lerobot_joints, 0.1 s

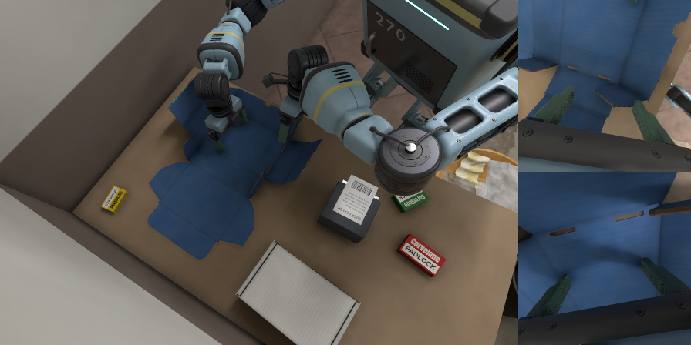R joints 71 33 -57 87 65 -91 -68, 510 -189 16, -6 15 -99, -93 -37 0, 110. L joints 103 0 -98 101 -112 92 35, 386 -63 96, 22 9 -97, -90 -37 -24, 91. Torso joints 440. Base. Camera 694 264 818, -20 -34 -92, -81 59 -5
{"right_j1.pos": 71.4, "right_j2.pos": 33.1, "right_j3.pos": -57.3, "right_j4.pos": 87.4, "right_j5.pos": 64.7, "right_j6.pos": -90.9, "right_j7.pos": -68.3, "right_grip.pos": 100, "left_j1.pos": 103.5, "left_j2.pos": 0.0, "left_j3.pos": -98.4, "left_j4.pos": 101.5, "left_j5.pos": -112.2, "left_j6.pos": 91.6, "left_j7.pos": 35.3, "left_grip.pos": 83, "t1.pos": 439.6, "forward.pos": 0.0, "left.pos": 0.0, "turn_left.pos": 0.0}

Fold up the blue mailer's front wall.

{"right_j1.pos": 70.3, "right_j2.pos": 32.9, "right_j3.pos": -57.8, "right_j4.pos": 86.2, "right_j5.pos": 64.1, "right_j6.pos": -88.8, "right_j7.pos": -69.9, "right_grip.pos": 100, "left_j1.pos": 104.0, "left_j2.pos": 1.7, "left_j3.pos": -98.8, "left_j4.pos": 98.2, "left_j5.pos": -113.1, "left_j6.pos": 90.3, "left_j7.pos": 31.2, "left_grip.pos": 82, "t1.pos": 438.3, "forward.pos": 0.0, "left.pos": 0.0, "turn_left.pos": 0.0}
